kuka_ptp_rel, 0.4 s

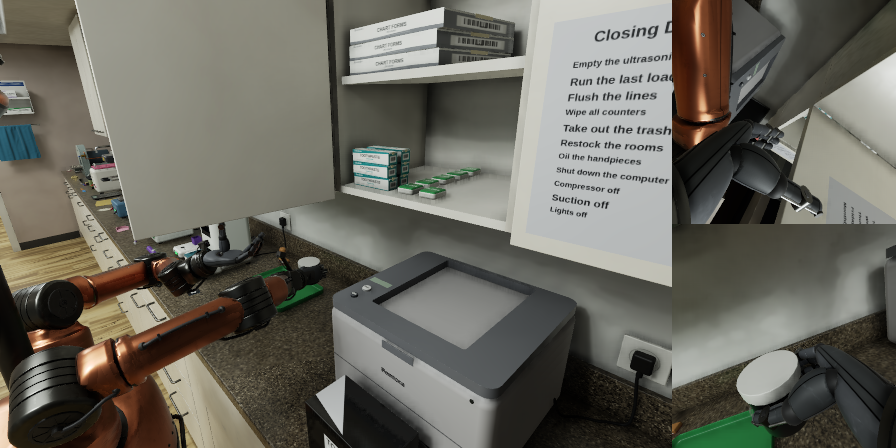R joints 6 78 39 70 9 -29 10, 722 113 171, 44 83 -34, 88 -47 0, 65, tips 12 1 105, 17 78 105, 3 79 105, -11 78 103. L joints 41 88 84 139 -25 -48 94, 420 -60 444, 27 -32 91, -63 66 42, 81, tips 13 10 103, 17 -89 104, 4 -90 105, -10 -90 102. Torso joints 226. Camera 92 -804 717, 60 73 -33, 76 -65 -4

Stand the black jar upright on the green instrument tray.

R: PTP_REL {A1 -9.11, A2 11.53, A3 -0.73, A4 -14.70, A5 -0.98, A6 1.43, A7 0.19}
R: GRIP(50.3)
L: PTP_REL {A1 -0.59, A2 -1.80, A3 1.66, A4 -0.31, A5 2.48, A6 -0.95, A7 -0.28}
